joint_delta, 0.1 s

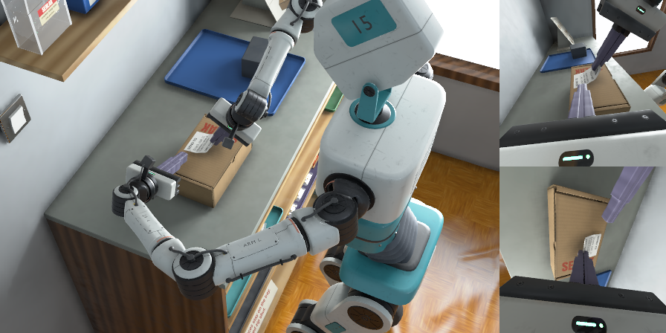R joints 110 3 -103 102 -101 88 9, 473 12 976, 50 -16 -85, 87 2 50, 0. L joints 81 52 -95 80 -22 59 -91, 523 109 974, 0 -93 -38, -100 0 0, 0. Torso joints 343. Base. Camera -165 1031 2309, 30 -56 -77, -89 -46 -1

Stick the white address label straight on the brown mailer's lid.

R484496485515483493524499 L495484501513494468511500 B500500500
